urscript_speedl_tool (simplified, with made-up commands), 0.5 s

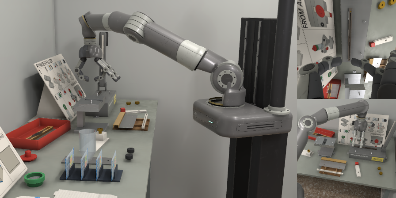R -270 331 1854, 3 100 -1, 99 -3 -10, 24, tips 0 -25 158, 30 124 157, 0 22 160, -30 125 157. Base. Camera 493, 0 22 98, 100 -2 0

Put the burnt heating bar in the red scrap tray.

speedl(in_tool([0.085, 0.025, 0.066, -0.01, 0.00, -0.09]), a=5)
rq_move(214)
set_thumb([0.000, 0.000, 0.000])
set_index([0.000, 0.000, 0.000])
set_middle([0.000, 0.000, 0.000])
set_ring([0.000, 0.000, 0.000])
set_base([0.000, 0.000, 0.000])
